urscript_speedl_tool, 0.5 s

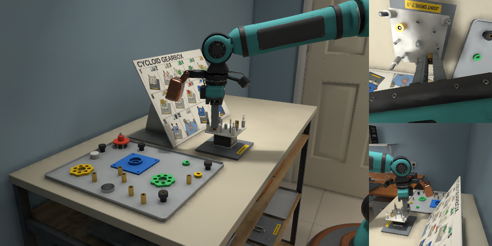R 91 311 916, 0 100 0, -18 0 -98, 11. Base. Camera 399, 0 32 95, 100 0 0

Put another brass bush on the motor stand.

speedl(in_tool([0.001, 0.000, -0.010, 0.00, 0.00, -0.02]), a=5)
rq_move(195)
set_base([0.000, 0.000, 0.000])
